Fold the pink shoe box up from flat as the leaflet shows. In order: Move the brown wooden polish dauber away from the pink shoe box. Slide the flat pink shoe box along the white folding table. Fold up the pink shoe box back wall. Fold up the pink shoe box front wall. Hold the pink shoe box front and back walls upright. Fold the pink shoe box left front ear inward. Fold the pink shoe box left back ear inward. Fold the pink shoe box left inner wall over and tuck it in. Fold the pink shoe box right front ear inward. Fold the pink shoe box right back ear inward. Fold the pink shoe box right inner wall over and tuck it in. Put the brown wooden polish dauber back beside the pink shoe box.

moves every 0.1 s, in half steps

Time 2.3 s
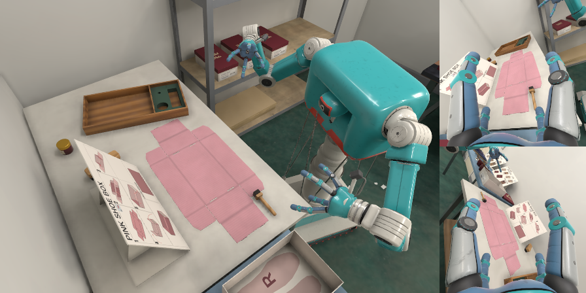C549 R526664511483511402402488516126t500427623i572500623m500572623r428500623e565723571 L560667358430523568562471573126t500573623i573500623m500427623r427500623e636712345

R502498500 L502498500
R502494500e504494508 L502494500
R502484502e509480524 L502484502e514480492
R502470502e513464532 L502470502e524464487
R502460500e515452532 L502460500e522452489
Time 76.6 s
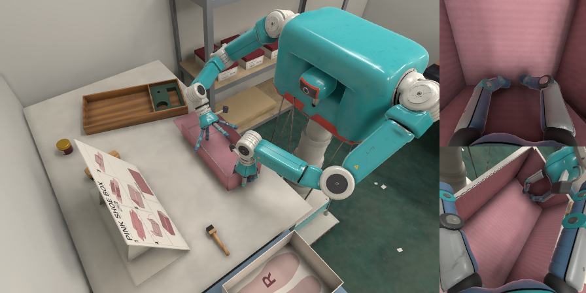C549 R497712443543571444419502441126t500401606i604500600m500601603r397500601e502675539 L522726406498600502517498598027t500524623i514500623m500484624r484500624e585674367

Lm500502499r502500499
Li502500501m500503499
Li503500502m500504499r504500500
Li504500502m500505498r505500499
Li505500503m500505498r507500498
Li506500503m500505498r507500497
Lt500504502i505500503m500504499r505500498
Lt500501501i502500501m500501500r502500500
Lt500501500i501500500m500499500r499500500
Lt500503500i503500500m500498500r497500500
Lt500504500i504500500m500496500r496500500
Lt500506500i506500500m500495500r494500500
L502522500t500514501i519500501m500481500r481500500
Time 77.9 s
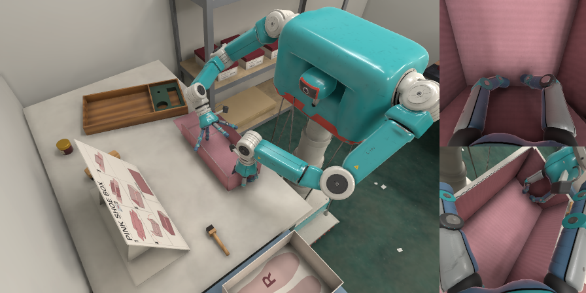C549 R497712443543571444419502441126t500401606i604500600m500601603r397500601e502675539 L522726406498600502517498598032t500527623i518500622m500481623r481500623e585674367

L504496498t500524500i530500500m500472499r471500499
L504464498502500498500t500523499i527500500m500472498r472500498
L500432500t500507499i513500500m500487499r488500499
L500414500t500494500i504500500m500499500r501500500
L496410504500500500500i497500500m500505501e476466489
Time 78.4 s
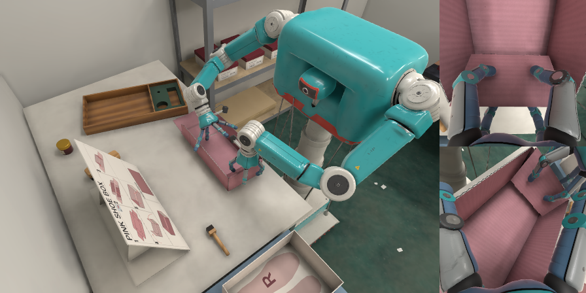C549 R497712443543571444419502441126t500401605i604500600m500601603r397500601e502675539 L522711406498600503517497598073t500544623i544500623m500457622r457500623e583671365

L490416512502500500500i496500501e468452485
L483448526504500502500t500498500i496500500e470462499
L477486533506500504500
L485514522t500499500
L494528506
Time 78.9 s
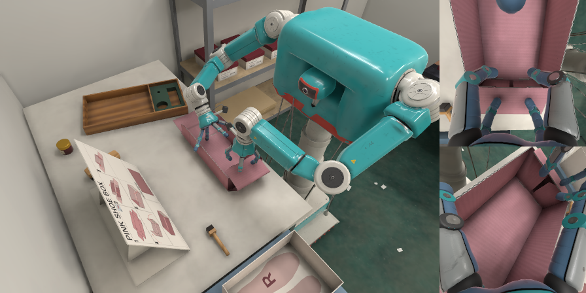C549 R497712443543571444419502441126t500401606i604500600m500601603r397500601e502675539 L518704412495600506517495598065t500540623i540500623m500461622r460500623e577665365

L500524502
Lr501500501
L504522498m500499502
Lm500498502
Lr501500502
L506508494506498500500m500498503
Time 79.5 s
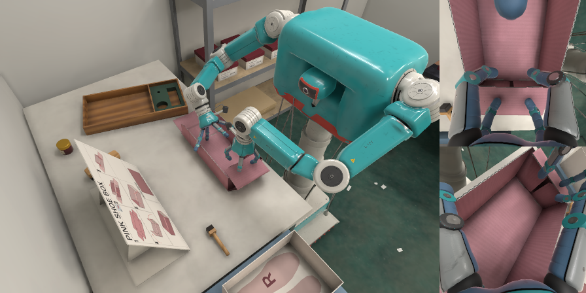C549 R497712443543571444419502441126t500401606i604500600m500601603r397500601e502675539 L517704412496600505518496598065t500540623i540500623m500461622r460500622e577664366

L510472488508498504500
L517450476514500508500
Rt500504503m500499501 L527462463522500515500m500500499
L535490453526500519500m500501499r500500499
L535502449528500519500
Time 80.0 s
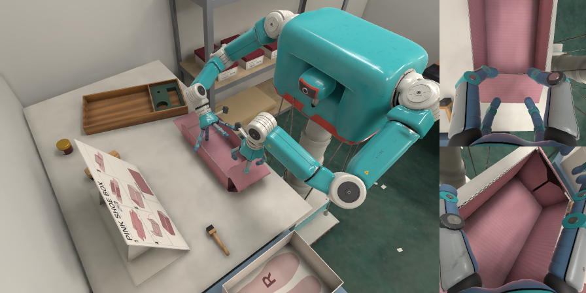C549 R497713443542571443419501441126t500404608i604500600m500601604r397500601e503675539 L523697405485597521519482597067t500540623i540500623m500460624r461500624e588669355

Rr501500501 L535504449528500519500
R500506500498500500500t499502502 L535506451528500519500
Rt499502502 L537506449528500519500e597526466
L535506449526500519500
L529504457522500517500
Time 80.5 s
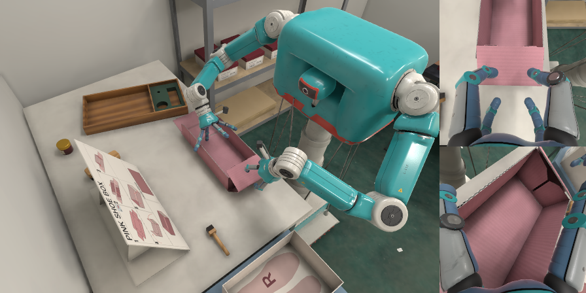C549 R496713443542571443419501441126t500403607i604500600m500601604r398500602e503675539 L532699391468583546524461589066t500540623i540500623m500460623r461500623e615678345

L516502480
L502500496504500502500
hold
hold
L498522506510500506500
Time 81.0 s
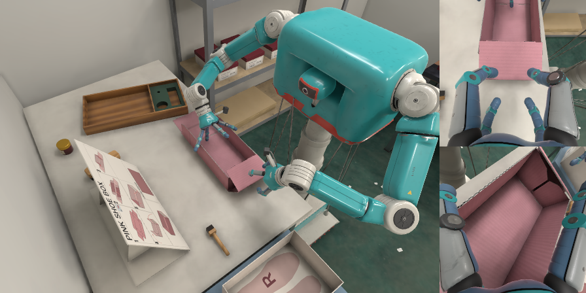C549 R496713443542571443419501441126t500403607i604500600m500601604r398500602e503675539 L534699388465579551526456586066t500540623i540500623m500460623r461500623e620679344

L492546512522500513500
L492554512526500517500
L490548512524500517500
L485532522516498514500
L477512533
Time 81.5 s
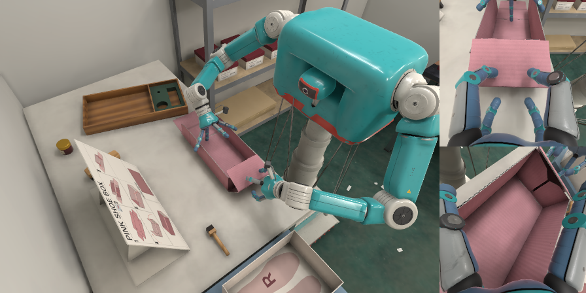C549 R496713443542571443419501441126t500403607i604500600m500601604r398500602e503675539 L531711393455562565533444576066t500540623i540500623m500460623r461500623e627688353

L475494535
L477484533498500498500
L479478531494500494500
L479476529490500492500
L479482531482500488500
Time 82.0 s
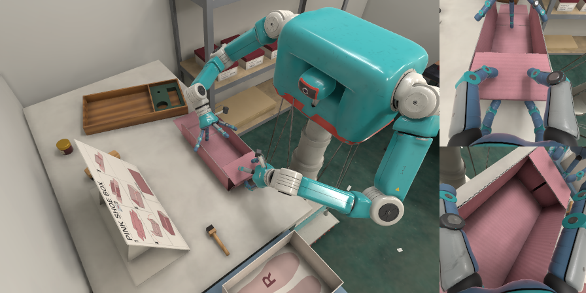C549 R496713443542571443419501441126t500403607i604500600m500601604r398500602e503675539 L525708402457565562531446578066t500540623i540500623m500460623r460500623e618687355

L481490530476500483500
L481504528474500481500
L483516524471500479500
L490524516469500479500
L496528506469500479500
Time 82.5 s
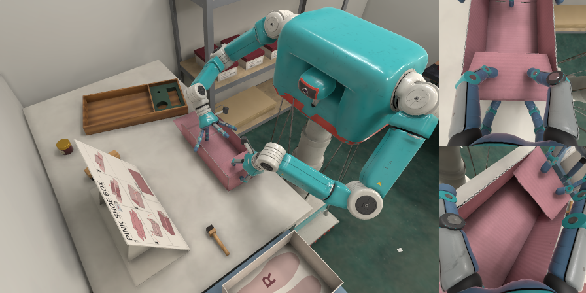C549 R496713443542571443419501441126t500403607i604500600m500601604r398500602e503675539 L521710408471586542523463590066t500540623i540500623m500460623r460500623e602681357

L498530502471500479500
L500532500471500479500
L502532496469500479500
L502530496472502481500
L502530498474502481500
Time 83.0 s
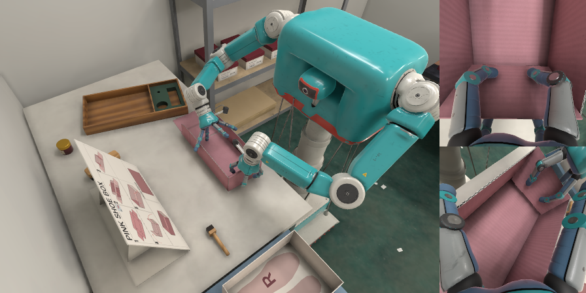C549 R496713443542571443419501441126t500403607i604500600m500601604r398500602e503675539 L521720407489598516518486597066t500540623i540500623m500460623r460500623e590676362

L502528498474500483500
L502522500482500488500
L500514500490500492500i499500501
L500506498
hold
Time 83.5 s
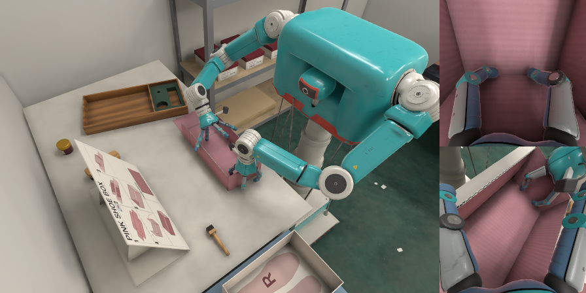C549 R496713443542571443419501441126t500403607i604500600m500601604r398500602e503675539 L522725406500600501517499598066t500540623i540500623m500460623r460500623e584674367

hold
hold
Lt500483501i502500500m500511501r509500502
Lt500490505i495500500m500507503r507500503
Lt500494503i491500502m500507502r507500502
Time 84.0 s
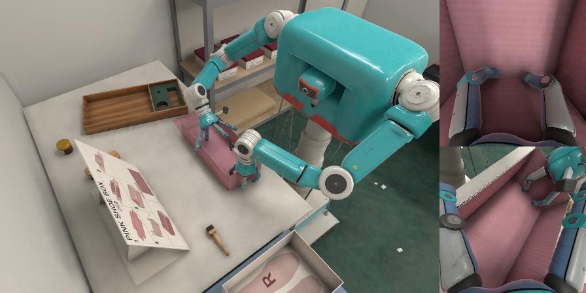C549 R496713443542571443419501441126t500403607i604500600m500601604r398500602e503675539 L522725406500600502517498599050t500530626i538500624m500466626r466500625e584674367

Lt500495498i493500503m500507502r507500502
Lt500482498i493500502m500508502r508500502
Lt500487501i492500502m500508501r508500502
Lt500488501i492500501m500511499r510500500
Lt500488499i491500500m500512498r512500498
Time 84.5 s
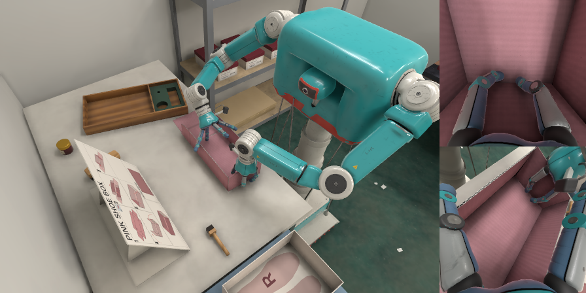C549 R496713443542571443419501441126t500403607i604500600m500601604r398500602e503675539 L522725406499600502517498599023t500515627i528500628m500478627r477500627e584674367

Lt500484496i491500500m500512498r513500497
Lt500479491i491500500m500512497r513500497
Lt500481488i491500499m500512496r512500496
Lt500487490i489500498m500514495r513500495
L502502500498500500500t500495493i493500499r513500495
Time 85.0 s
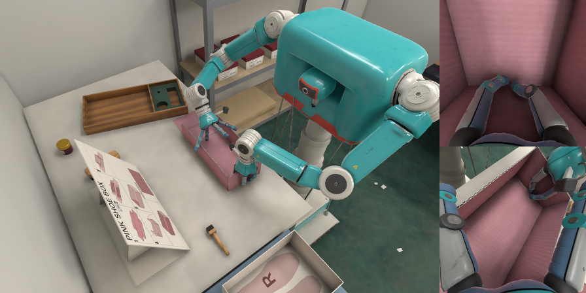C549 R496713443542571443419501441126t500403607i604500600m500601604r398500602e503675539 L522725406499600501517499599007t500506624i516500627m500485626r485500626e584674367

L502504500490500510500t500499495i499500501m500513495
L502506502486500518500
L502512504490500514500t500499501i503500502
L502520504t500497501i504500502m500510496r509500496
L500520502t500495502i503500502r510500496
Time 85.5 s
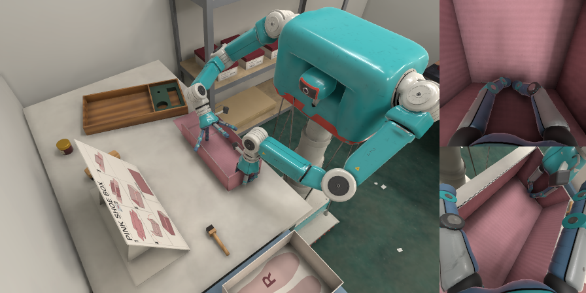C549 R497713443542571443419501441126t500403607i604500600m500601604r398500602e503675539 L522725406489599494517508598008t500508624i513500627m500487626r486500626e587676366

Lt500494500
Lt500493498m500511495
L500522502t500494495i504500501
Lt500506500i505500499m500499498r501500497
Lt500510500i508500500m500495499r498500498
Lt500514502i508500500m500493500
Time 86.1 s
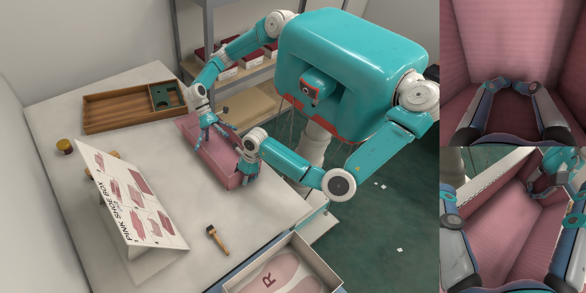C549 R497713443542571443419501441126t500403607i604500600m500601604r397500602e503675539 L522726406489599494517508598012t500510623i514500625m500484625r485500624e587676366

Lt500516504i508500499m500497498r502500497
Lt500516506i506500499m500503497r506500496
Lt500509506i498500497m500506498r509500496
hold
Lt500500503i493500500m500505500r504500501
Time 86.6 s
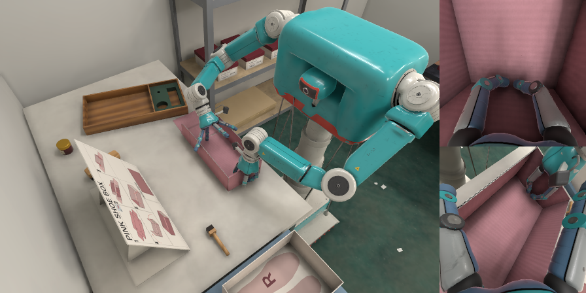C549 R497713443542571443419501441126t500403607i604500600m500601604r397500602e503675539 L522726406489599495517507598013t500511624i517500622m500484624r485500623e587676366

Lm500508499r506500500
Lt500501503m500510498r509500499
Lt500503503m500512496r512500496
Lt500505504m500514494r514500494
Lt500507503m500515493r514500493
Lt500513502i501500500m500510495r508500496
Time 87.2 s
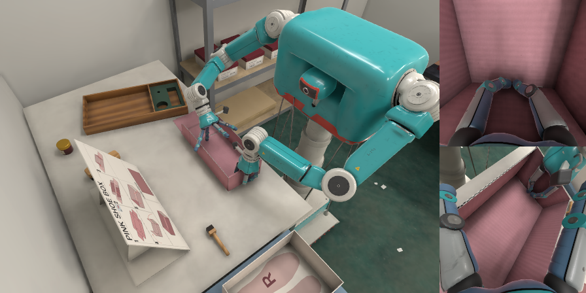C549 R497713443542571443419500441126t500403607i604500600m500601604r397500602e503675539 L522725406489599495517507598010t500509627i512500624m500486625r486500626e587676366

Lt500511500m500507496r505500497
Lt500511499m500503497r502500498
Lt500512499m500501498r499500498
Lt500516502m500500498
Lt500516506m500500498r499500498
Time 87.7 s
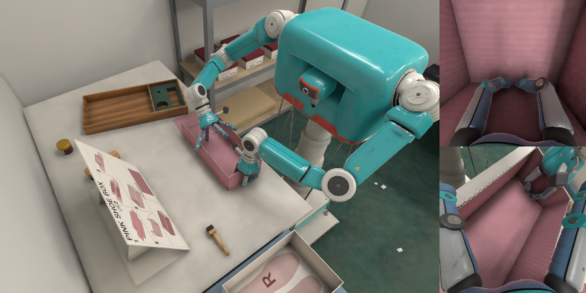C549 R497713443542571443419501441126t500403607i604500600m500601604r397500602e503675539 L522726406489599494517507598018t500517622i513500624m500486623r485500624e587676366

hold
Lt500496504m500501501r503500500
Lt500491502i500500499m500503501r505500501
Lt500491501m500506500r508500500
Lt500491501i499500499m500509499r509500499
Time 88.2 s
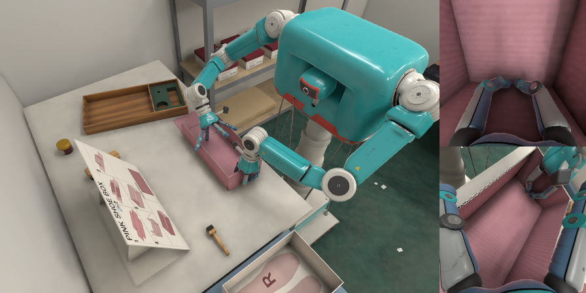C549 R497713443542571443419500441126t500403607i604500600m500601604r397500602e503675539 L522725407489599496517506598016t500512626i514500623m500483625r484500625e587676366

Lt500496501m500512496r512500496
Lt500503501m500514493r514500493
hold
L500526498
L500526500
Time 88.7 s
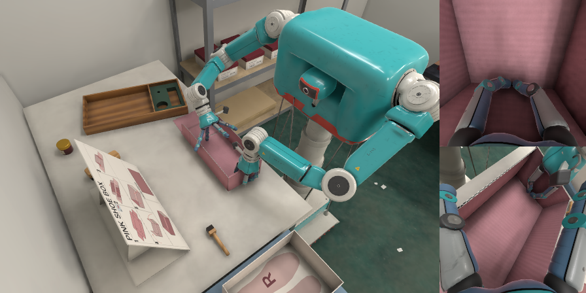C549 R497713443542571443419500441126t500403607i604500600m500601604r397500602e503675539 L522725406489599495517507598010t500509625i513500623m500486625r485500625e587676366

L500526500
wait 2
Lt500511499i502500500m500497498r497500498
Lm500493499r494500499
Lt500511498m500492499r493500499
Lt500515500m500495499r497500498
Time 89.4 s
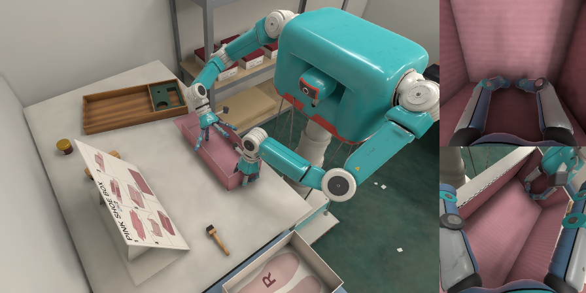C549 R497713443542571443419501441126t500403607i604500600m500601604r397500602e503675539 L522726406489599495517507598024t500517622i515500623m500480623r480500623e587676366

Lt500515503m500502500r502500499
Lt500511506m500505500r505500500
Lt500502506
Lt500503505m500504500
Lm500504500r506500500
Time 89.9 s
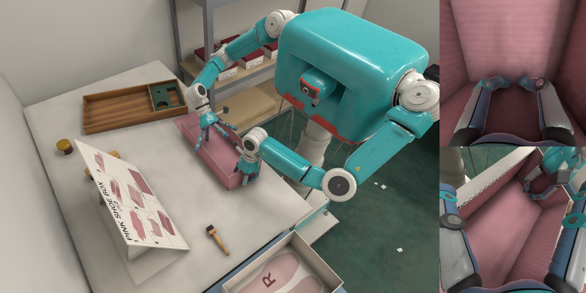C549 R497713443542571443419500441126t500403607i604500600m500601604r397500602e503675539 L522726407489599496518506598024t500519624i516500623m500482624r482500624e587676366

Li499500501m500508499r509500499
Li498500501m500510498r510500499
L500526496m500512496r512500496
Li497500500m500513494r513500494
hold
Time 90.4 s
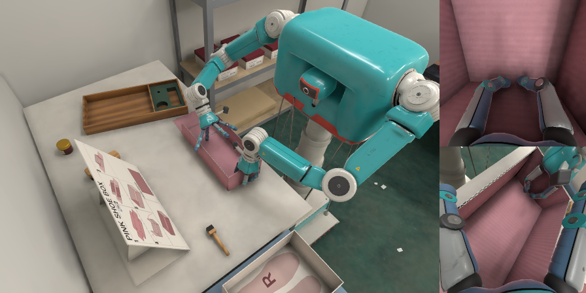C549 R497713443542571443419500441126t500403607i604500600m500601604r397500602e503675539 L522725406489599496517506598022t500520625i514500624m500484625r484500625e587676366

hold
hold
L502528498498500492500
L506528500502500486500
L508530502502500484500
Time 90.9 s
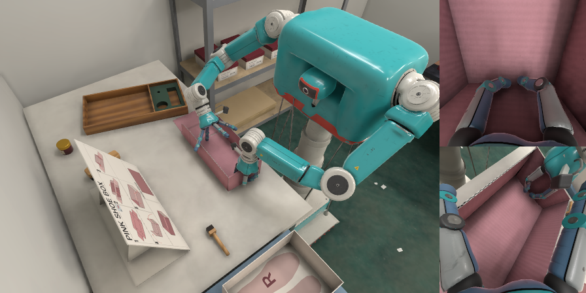C549 R497713443542571443419501441126t500403607i604500600m500601604r397500602e503675539 L522726406495600499517502599021t500520625i513500624m500485624r484500625e586675367

L512530504502500484500
hold
Li502500499m500499500r500500499
Li505500499m500499499r499500498
Li508500499m500499498r498500498
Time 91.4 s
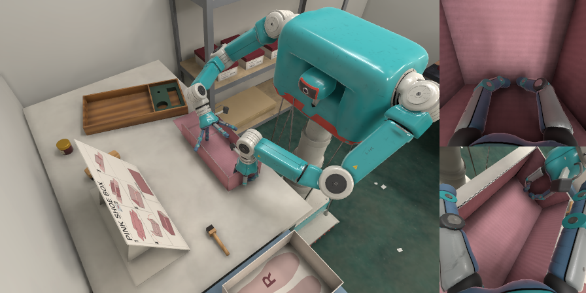C549 R497713443542571443419501441126t500403607i604500600m500601604r397500602e503675539 L523726407499600500517500599020t500517624i516500623m500484624r483500624e585675368

Li502500500r499500498
Li499500500m500502497r502500497
Li497500500m500505498r505500498
L508522498494500498500
L502506496486500506500e500496496
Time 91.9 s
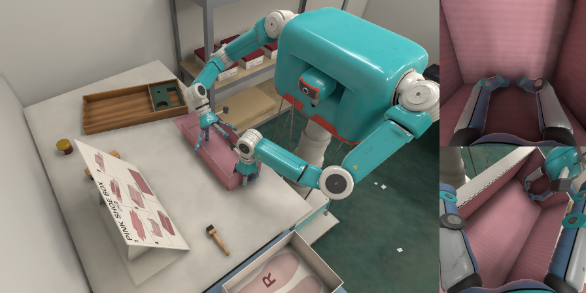C549 R497713443542571443419501441126t500403607i604500600m500601604r397500602e503675539 L523726407498600499517501599021t500517624i517500623m500484622r483500622e585675368

L498494496480500514500
L494492494480500516500i498500500m500501501r502500501
L490494496484500516500i497500500m500500503r502500502
L490494496484500516500i496500500r503500501
L492496496486500514500t500502501m500500501r502500501
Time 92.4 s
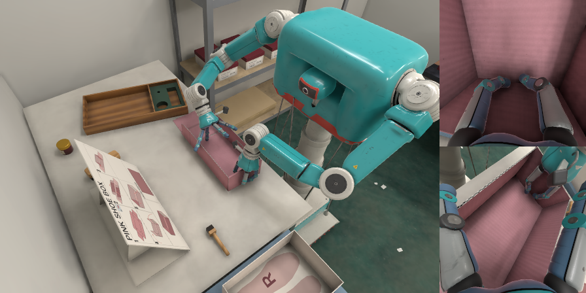C549 R497713443542571443419501441126t500403607i604500600m500601604r397500602e503675539 L521724405484597484515518597026t500524627i514500623m500485625r485500624e585674366

L494498498t500502502m500500499r502500500
Li499500499r502500499
L498500500t500502502i501500499r501500497
Li503500499r499500498
Lt500480491i497500499m500504499r505500497
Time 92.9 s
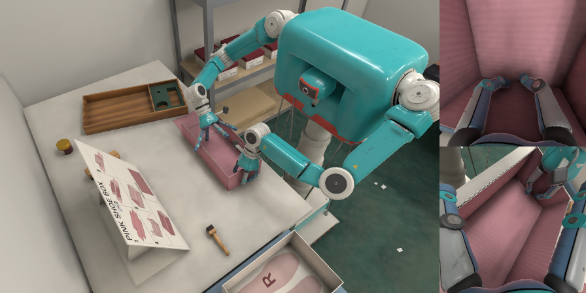C549 R497713443542571443419501441126t500403607i604500600m500601604r397500602e503675539 L520723405482597483515520597025t500524629i514500623m500485624r485500623e585674366

Lt500475488i493500500r508500498
Lt500480489i492500500r509500499
Lt500494496i494500500m500504500r508500500
Lt500496497m500507499
Lt500497498m500508498r509500498
Lt500498499i496500498m500509497r510500496
Lt500499500i496500496m500510495r510500494
hold
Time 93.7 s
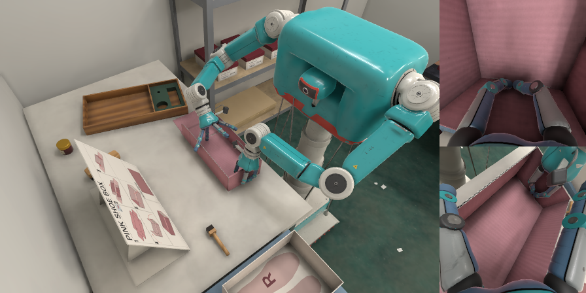C549 R497713443542571443419501441126t500403607i604500600m500601604r397500602e503675539 L520724405482597482515520597008t500510623i510500623m500488624r488500624e585674366

hold
hold
L498510502
L498520502
L500526502
L500532502t500500501i500500501m500499499r500500499
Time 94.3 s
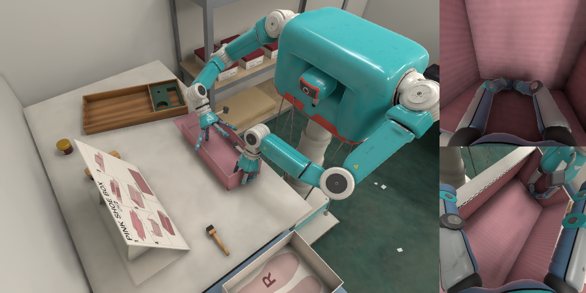C549 R497713443542571443419500441126t500403607i604500600m500601604r397500602e503675539 L520724405482597483515520597008t500510623i510500622m500489624r488500623e585674367

L498532502t500501501i499500502
Li498500501m500499498r501500499
L498530502496498502500i497500501m500501499
Lt500499499i496500499m500503499r504500500
L498530500t500499498i496500498m500494499r494500500
Lt500498498i498500497m500492499r492500499
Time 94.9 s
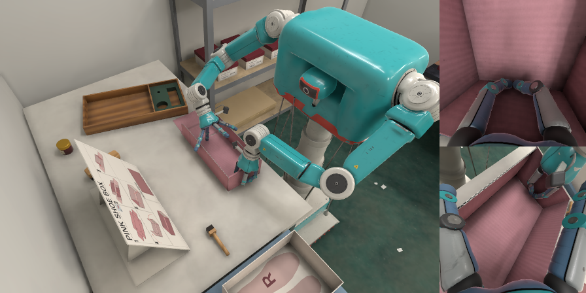C549 R497713443542571443419500441126t500403607i604500600m500601604r397500602e503675539 L520725405483597485516518597013t500510623i510500624m500484622r485500623e585674367

Lt500498498i501500498
Li502500499m500493500r492500499
Lt500499500i502500498m500498500r497500500
Lt500500502i500500499m500500501r500500501
Lt500501504i499500501m500502501r502500501
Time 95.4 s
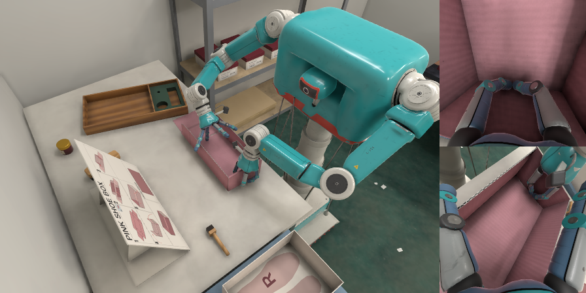C549 R497713443542571443419500441126t500403607i604500600m500601604r397500602e503675539 L520725405483598486517517597018t500509623i511500622m500478622r478500623e585675366

Lt500502503
Lt500501501r502500500
Lt500500499
Lt500499498
hold
Lt500500499
hold
L498534498
L498538498
L500540498
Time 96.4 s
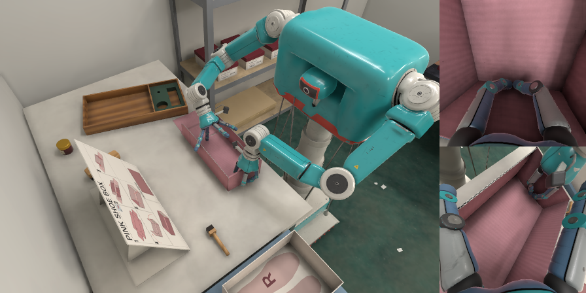C549 R497713443542571443419500441126t500404608i604500600m500601604r397500602e503675539 L520725405483598486517517597017t500510623i510500623m500480623r480500623e585675367

R496500500500500500500 L496500500500500500500
hold
hold
hold
hold
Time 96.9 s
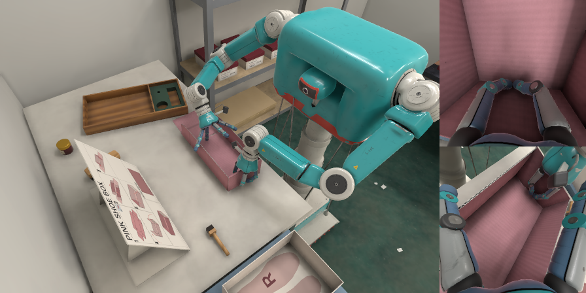C549 R496712443542571444419501441126t500404608i604500600m500601604r398500602e503675539 L520725405484598487517516597017t500510623i510500623m500480623r480500623e585675366

hold
L502508502
L502516502
L502522502
L502526502
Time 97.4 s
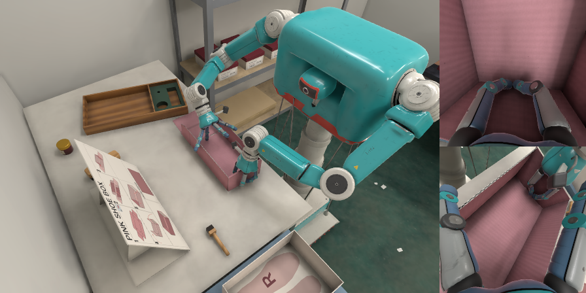C549 R496712443542571443419501441126t500404608i604500600m500601604r398500602e503675539 L520725405484598488518515597017t500510623i510500623m500480623r480500623e586675367

hold
L502526500
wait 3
L502526498
L504526496
hold
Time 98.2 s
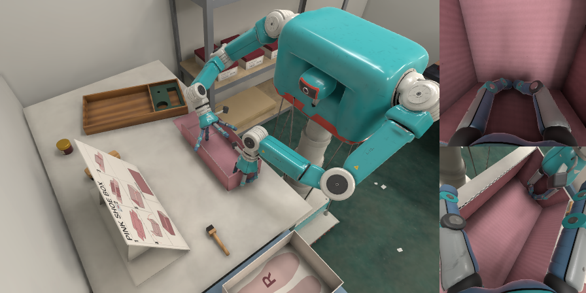C549 R496712443542571443419501441126t500404608i604500600m500601604r398500602e503675539 L520725405485598489518514597017t500510623i510500623m500480623r480500623e586675366

L504526496
hold
hold
L504528496492498502500
L504528494490498502500
hold
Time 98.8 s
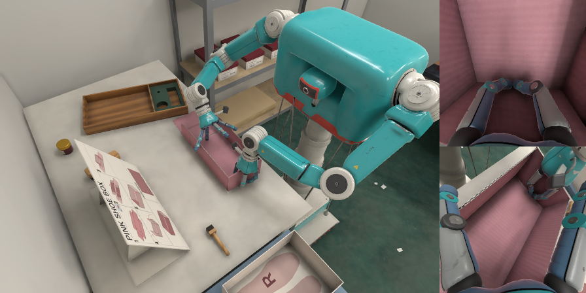C549 R497712443542571443419501441126t500404608i604500600m500601604r398500602e503675539 L520725405486598488518515597018t500510623i510500623m500480623r480500623e585675367

hold
R498496498
R498490498
R498490498
Rt500503502
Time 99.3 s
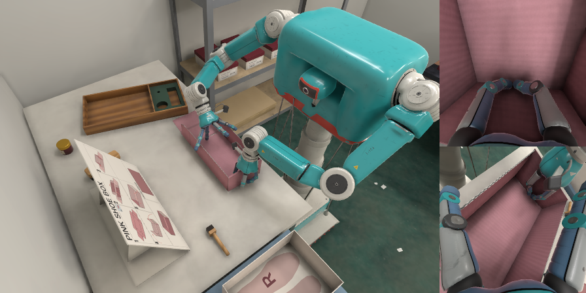C549 R497711443542571443419500441126t500406610i604500600m500600605r398500602e502675539 L520725405486598488519514597018t500511623i510500623m500480623r480500623e586675367

hold
R498498500
R498496500
R498480500
R498464500
R498474500
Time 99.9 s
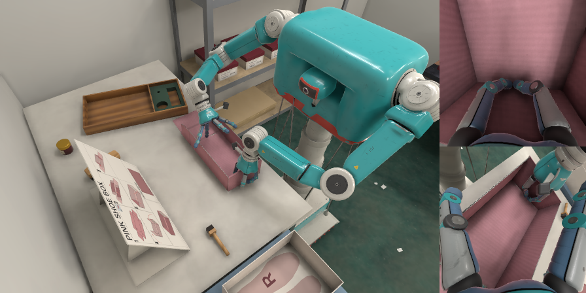C549 R496706443542571443419500441126t500408611i604500600m500599605r398500602e501673540 L520725405485598488519514597018t500511623i510500623m500480623r480500623e586675366

hold
R498498500
hold
R498498498502502498500
R498494496508510490500
R496490494516518484500
R496486494520522480500
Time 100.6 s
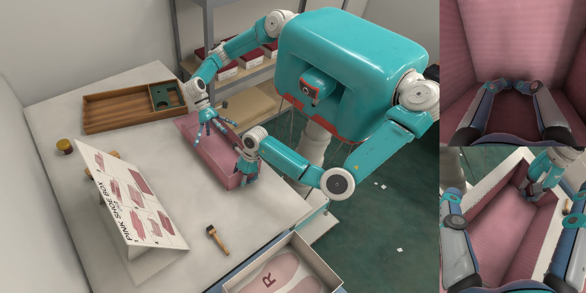C549 R496705442542572444415509448126t500408611i604500600m500599605r398500602e500672539 L520725405485598488519514597018t500511623i510500623m500480623r480500623e586675366

R496486494520522480500
R496486494520522480500
R496486494520522480500
R496488494520522480500
R496488494520522480500
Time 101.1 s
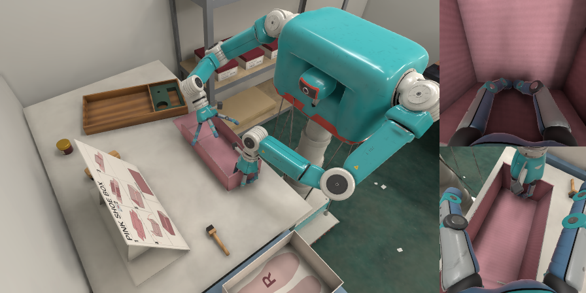C549 R496701441545573449411534471126t500408611i604500600m500599605r398500602e497670535 L520726405485598488519514597018t500511623i510500623m500480623r480500623e586675366

R496488494518522480500
R494486492518522480500
R496486494520522480500
R496486494520522480500
R496486494520522482500
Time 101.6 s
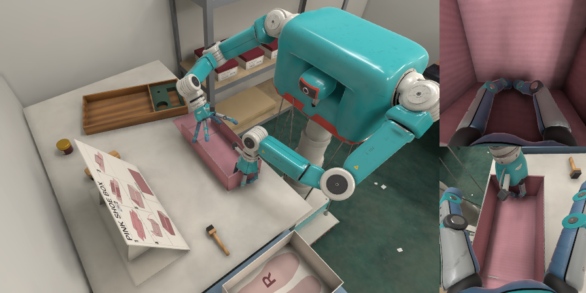C549 R495698439548573452416554498126t500408611i604500600m500599605r398500602e494668532 L520726405485598488519514597018t500511623i510500623m500480623r480500623e586675366

R496486494520522482500
R496488494520522480500
R498490496519524478500
R498488496521524477500
R498488498521524477500
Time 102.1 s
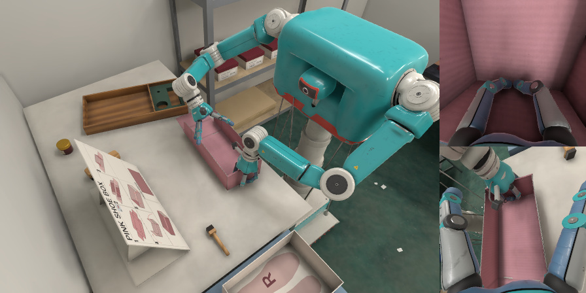C549 R494694437552572455430567525126t500408611i604500600m500601604r398500602e491666528 L520725405485598489519514597018t500511623i511500624m500480623r480500623e586675366

R500486496521524477500
R502486498520522480500
R502492500512514488500
L506528490
R504498502504504498500
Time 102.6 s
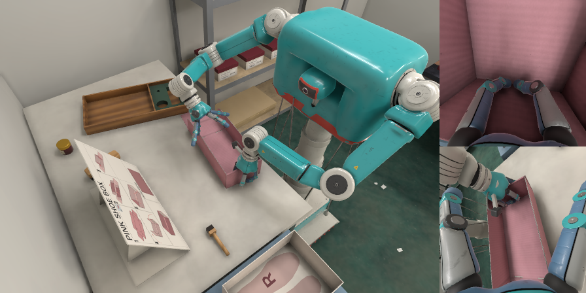C549 R493692436555571456443571542126t500408611i604500600m500602602r398500602e490665526 L520725406484598490520513597018t500511624i513500624m500480623r480500623e586675366

R506498502
hold
R504500502t500500501i501500499m500499501
Rt500516511i491500509m500490510r510500510
Rt500544520i464500526m500463525r536500525
